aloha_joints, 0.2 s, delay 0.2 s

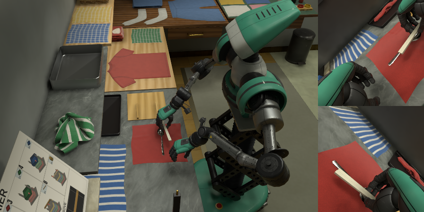R joints 31 33 -58 121 12 -81 51, 421 -29 65, 0 0 -100, 97 25 0, 8, tips 15 36 124, 21 59 125, 4 59 125, -13 58 122, -27 57 109. L joints 35 80 -62 142 26 -56 64, 367 195 93, 0 -1 -100, -98 22 -1, 31, tips 15 -24 125, 21 -69 126, 4 -70 125, -12 -70 122, -28 -72 109. Torso joints 288. Base. Camera 538 1084 1210, -6 -75 -66, -100 8 0
[0.613, 1.399, -1.085, 2.474, 0.446, -0.985, 1.110, 0.32, 0.015, -0.024, 0.125, 0.021, -0.069, 0.126, 0.004, -0.070, 0.125, -0.012, -0.070, 0.122, -0.028, -0.072, 0.109, 0.549, 0.572, -1.011, 2.116, 0.205, -1.406, 0.887, 0.09, 0.015, 0.036, 0.124, 0.021, 0.059, 0.125, 0.004, 0.059, 0.125, -0.013, 0.058, 0.122, -0.027, 0.057, 0.109, 0.288, 0.000, 0.000, 0.000]

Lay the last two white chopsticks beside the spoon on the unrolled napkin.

[0.614, 1.398, -1.085, 2.474, 0.446, -0.986, 1.110, 0.32, 0.015, -0.024, 0.124, 0.021, -0.069, 0.125, 0.004, -0.070, 0.125, -0.012, -0.070, 0.122, -0.027, -0.073, 0.109, 0.535, 0.359, -1.102, 2.017, -0.021, -1.587, 1.095, 0.00, 0.016, 0.045, 0.121, 0.020, 0.053, 0.122, 0.004, 0.058, 0.124, -0.013, 0.056, 0.121, -0.027, 0.057, 0.109, 0.288, 0.000, 0.000, 0.000]
